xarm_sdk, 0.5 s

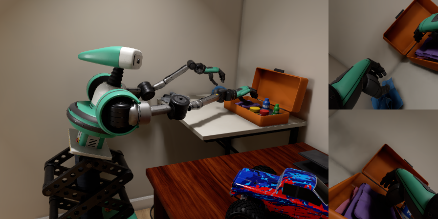R 917 -23 69, 77 -1 -64, 64 5 77, 26, tips 15 26 124, 21 67 125, 4 67 126, -12 68 121, -28 69 109. L 845 212 125, 53 -1 -85, -81 28 -51, 27, tips 15 -25 124, 21 -68 125, 4 -68 125, -13 -69 122, -28 -71 109. Base. Camera -102 -1298 498, 33 89 -31, 94 -35 1
right.set_servo_cartesian([917.0, -23.4, 68.7, 129.5, 2.8, 91.3])
right.set_gripper_position(233)
right.move_thumb(15.0, 25.9, 124.3)
right.move_index(21.2, 67.2, 125.2)
right.move_middle(3.8, 67.3, 125.5)
right.move_ring(-12.4, 68.0, 121.4)
right.move_little(-27.7, 69.4, 109.2)
left.set_servo_cartesian([845.0, 211.6, 124.9, -149.0, 8.1, -103.9])
left.set_gripper_position(243)
left.move_thumb(15.2, -25.5, 124.1)
left.move_index(21.2, -67.8, 125.1)
left.move_middle(4.2, -68.1, 125.1)
left.move_ring(-12.7, -68.7, 121.6)
left.move_little(-27.8, -71.2, 108.8)
base.move(0.0, 0.0, 0.0)

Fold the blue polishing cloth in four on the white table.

right.set_servo_cartesian([911.2, -25.1, 103.2, 130.0, 4.0, 92.7])
right.set_gripper_position(231)
right.move_thumb(14.8, 25.8, 124.1)
right.move_index(21.3, 67.1, 125.2)
right.move_middle(3.8, 67.2, 125.6)
right.move_ring(-12.4, 67.7, 122.0)
right.move_little(-28.1, 68.8, 109.2)
left.set_servo_cartesian([845.1, 211.5, 125.1, -148.9, 8.1, -103.9])
left.move_thumb(15.2, -26.2, 124.0)
left.move_index(21.2, -67.4, 125.1)
left.move_middle(4.2, -68.0, 125.1)
left.move_ring(-12.7, -68.6, 121.7)
left.move_little(-27.7, -71.1, 108.8)
